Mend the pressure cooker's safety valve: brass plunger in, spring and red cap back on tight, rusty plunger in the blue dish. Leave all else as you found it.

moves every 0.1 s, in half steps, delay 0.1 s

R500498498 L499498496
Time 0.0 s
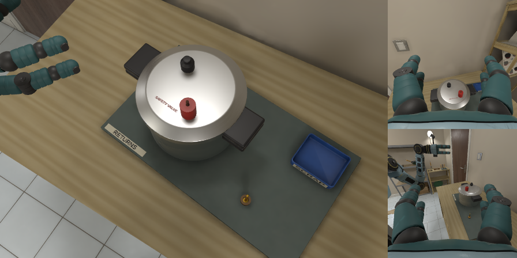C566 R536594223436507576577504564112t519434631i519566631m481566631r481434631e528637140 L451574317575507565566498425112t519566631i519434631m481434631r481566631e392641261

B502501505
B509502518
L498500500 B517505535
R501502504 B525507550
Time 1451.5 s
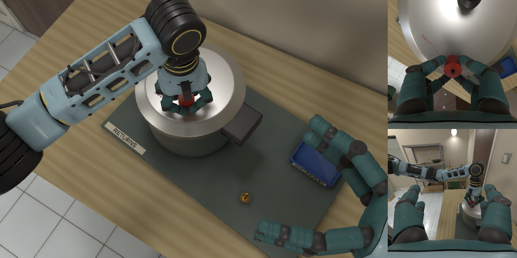C566 R522593277414507551551504586112t519434631i519566631m481566631r481434631e542637195 L488650332500600500598500520019t519517631i519483631m481491629r481509629e425611291

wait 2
Lt499496500i500505500m500501502r500500502
Lr500499502
Lt499498500i500505500m500502501r500498501
Lt500501500i500500499m500504501r500496501
Lm500504500r500495500
Lt500497499i500505498m500502499r500498499
Lt500492498i500512497m500507496r500493496
Lt500490497i500516495m500511494r500489494
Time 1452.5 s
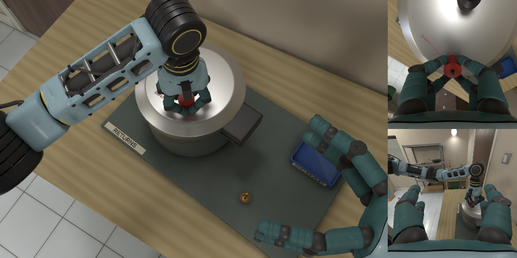C566 R522593277414507551551504586112t519434631i519566631m481566631r481434631e542637195 L488650332500600500598500520012t519514631i519486631m481494631r481507631e425611291

Li500514495m500511494r500489494
Lm500511495r500489495
Lm500511495
Li500514495m500507497r500492497
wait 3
Lt499493497i500511495m500505497r500495497
Lt500498499i500504499m500502499r500498499
Lt500501500i500499500m500499500r500501500
Lt500503500i500497500m500497500r500503500
Lt500505500i500495500m500495500r500505500
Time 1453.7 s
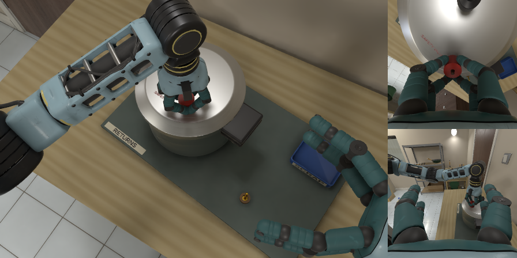C566 R522593277414507551551504586112t519434631i519566631m481566631r481434631e542637195 L488650332500600500598500520014t519515631i519485632m481496630r481505630e425611291

Lt500506500i500495500m500487501r500513501
Li500496499m500484501r500515501
Lt499499500i500499499m500486501
Li500501499m500495500r500504500
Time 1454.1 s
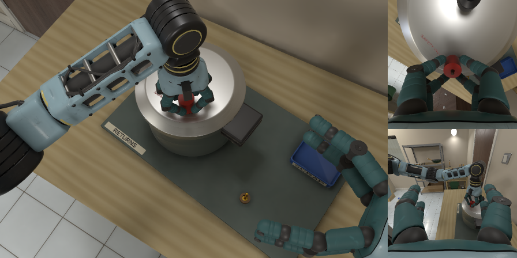C566 R522593277414507551551504586112t519434631i519566631m481566631r481434631e542637195 L488650332500600500598500520024t519521631i519480631m481483630r481517631e425611291

Lm500500501r500499500
Li500501500m500502500
hold
Lt500495500i500504500m500505500r500496500
Lr500496500
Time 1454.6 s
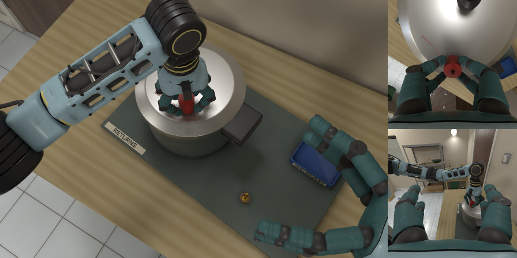C566 R522593277414507551551504586112t519434631i519566631m481566631r481434631e542637195 L488650332500600500598500520019t518517631i519482631m481482631r481518631e425611292

Lt500495500i500504500m500504500r500496500
Lt500501500i500504500m500505500r500496500
L496498498i500499500r500496500
Li500499500m500504500r500496500
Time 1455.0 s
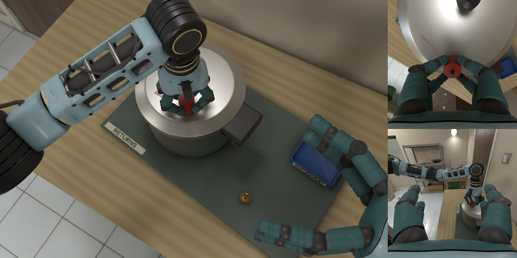C566 R522593277414507551551504586112t519434631i519566631m481566631r481434631e542637195 L488650332500600500598500520015t518516631i519485631m481488631r481513631e425611292

Lm500505500r500496500
Lr500495500
Lm500505500r500495500
Lm500505500r500495500
Lt500497499i500503499m500503499r500497499
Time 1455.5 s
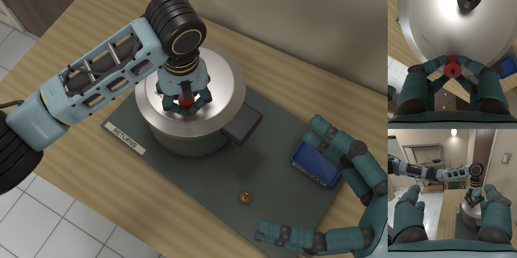C566 R522593277414507551551504586112t519434631i519566631m481566631r481434631e542637195 L488650332500600500598500520016t518517631i519484631m481493632r481508632e425611292

Lt500493497i500510496m500509495r500491495
Lt500489496i500516494m500514492r500485492
Lt500492497i500512496m500511494r500489494
hold
Lm500506497r500494497
Lm500507497r500492497
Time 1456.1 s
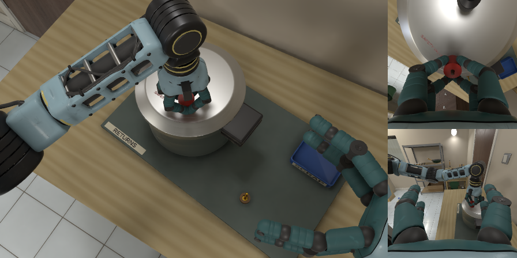C566 R522593277414507551551504586112t519434631i519566631m481566631r481434631e542637195 L488650332500600500598500520011t519514630i519487630m481497629r481504629e425611291

hold
Lt500493497i500512495m500508496r500491495
Lt500491497i500514494m500510495r500490494
Lt500493498i500511496m500507496r500492496
Lt500492497i500513494m500510494r500490494
Lt500490497i500515494m500511494r500488494
Lt500495498i500508497m500506497r500494497
Lt500501500i500499500m500500501r500499500
Lt500503500i500498500m500498500r500502500
Lt500504500i500496500m500496500r500504500
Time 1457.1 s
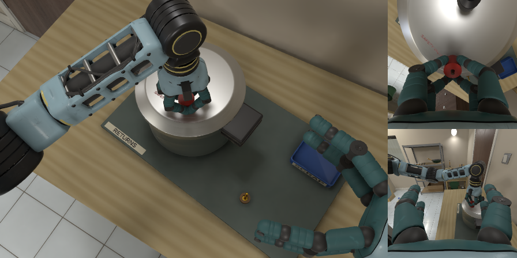C566 R522593277414507551551504586112t519434631i519566631m481566631r481434631e542637195 L488650332500600500598500520015t519516631i519485631m481496629r481505630e425611291

Lm500496500r500504500
Lm500496500r500504500
Lt500499500m500497500
Lt500498500i500501500
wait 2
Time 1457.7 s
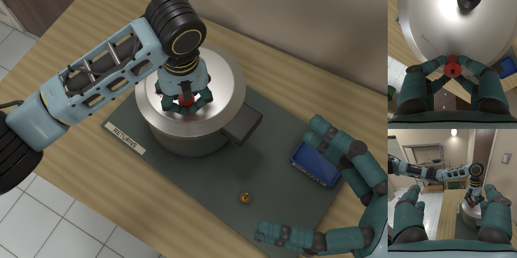C566 R522593277414507551551504586112t519434631i519566631m481566631r481434631e542637195 L488650332500600500598500520016t519516631i519484631m481492629r481509630e425611292

Li500501500
hold
Lt499496501i500504501m500500502r500499502
hold
Lt499501500i500504500m500501501r500498501
Li500499500m500503501r500496501
Lt500497499i500503499m500500501r500499500
Lt500491498i500509497m500505498r500493497
Lt500488496i500515494m500511494r500488493
hold
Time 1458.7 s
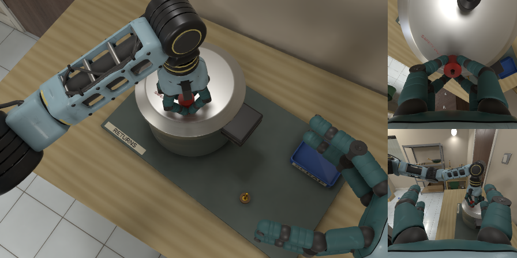C566 R522594277414507551551504586112t519434631i519566631m481566631r481434631e542637195 L488650332500600500598500520011t519514631i519486631m481494631r481506631e425611292

Lt500491497
Lr500491496
Li500514494
Lm500506497
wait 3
Lt500493498i500511496m500505498r500494497
Lt500498499i500504499m500502499r500498499
Lt500501500i500499500m500499500r500501500
Lt500503500i500497500m500497500r500503500
Lt500505500i500495500m500495500r500505500
Lt500505500i500494500m500488501r500512501
